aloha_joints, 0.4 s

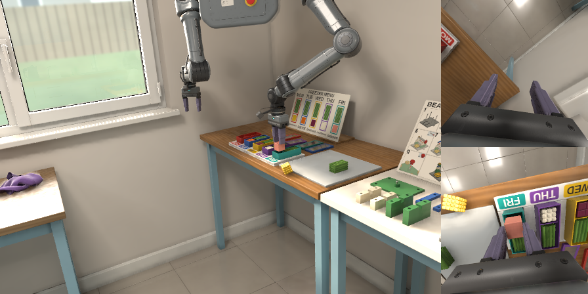R joints -30 36 -72 104 35 -56 94, -39 -138 900, 0 0 -100, 77 64 0, 34. L joints -19 -9 26 111 -8 -90 -29, 285 360 993, 0 0 -100, 18 98 0, 66. Torso joints 720. Base. Camera -1653 -278 1400, 92 24 -30, 22 -97 -9
[-0.326, -0.161, 0.446, 1.930, -0.139, -1.565, -0.511, 0.71, -0.527, 0.631, -1.252, 1.816, 0.610, -0.986, 1.649, 0.36, 0.720, 0.000, 0.000, 0.000]

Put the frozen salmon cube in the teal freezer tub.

[-0.327, -0.161, 0.446, 1.927, -0.139, -1.563, -0.511, 0.71, -0.509, 0.585, -1.211, 1.690, 0.492, -0.924, 1.731, 0.31, 0.721, 0.000, 0.000, 0.000]
